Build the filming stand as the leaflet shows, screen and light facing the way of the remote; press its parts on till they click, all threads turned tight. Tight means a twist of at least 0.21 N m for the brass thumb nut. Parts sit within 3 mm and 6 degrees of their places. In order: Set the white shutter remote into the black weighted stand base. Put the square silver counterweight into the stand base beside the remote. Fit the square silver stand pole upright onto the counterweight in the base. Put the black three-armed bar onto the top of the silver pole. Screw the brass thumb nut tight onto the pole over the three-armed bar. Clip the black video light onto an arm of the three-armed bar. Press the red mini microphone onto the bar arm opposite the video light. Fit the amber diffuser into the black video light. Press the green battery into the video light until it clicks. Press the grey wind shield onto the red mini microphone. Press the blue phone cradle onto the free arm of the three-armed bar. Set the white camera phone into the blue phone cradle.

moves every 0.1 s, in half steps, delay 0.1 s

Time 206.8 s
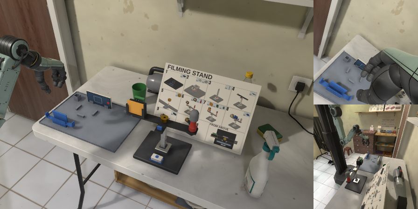C538 R395658478501600499543501590033t520530648i531582650m508582650r487548579e355653387

R480592506
R493582501
R500564500
R501536499
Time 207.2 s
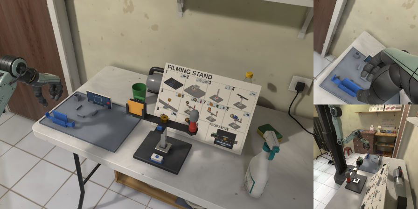C538 R390676479500600499543501590033t520530648i531582650m508582650r487548579e351653378

R501512499
hold
hold
R509522520t499502500i500498500m500497500
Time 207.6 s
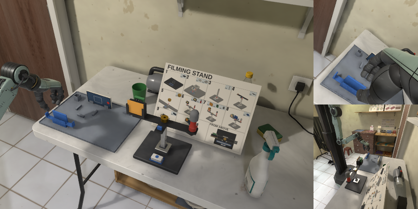C538 R390679479500600500543500590033t520530648i531582650m508582650r487548579e350653377

R517544537t499504500i500496500m500495500
R516558535m500495500
R510564521501498499500t500504500i500496500m500496500
R503556508i500499500
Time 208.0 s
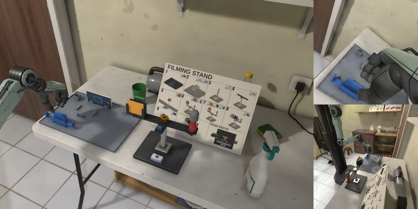C538 R393689486500600499543501590025t519534648i531578650m508578650r487548579e352653380

R501542501t501511497i499495499m500495498r500500498
R500522500t500501500i500499500m501500500r500500501
R500508500t500504499i500498499m500497499r500500499
R500500500t500495502i501501501m500502501r500500501
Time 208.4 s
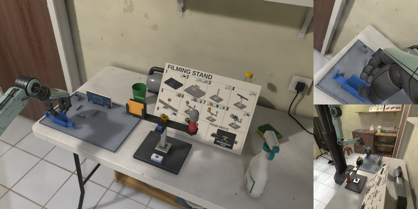C538 R393697486500600500542500591016t520540647i530575649m508575649r487548579e351653379

Rt500497501
Ri500501501r500500501
hold
Rt500503500i500496500m500497500
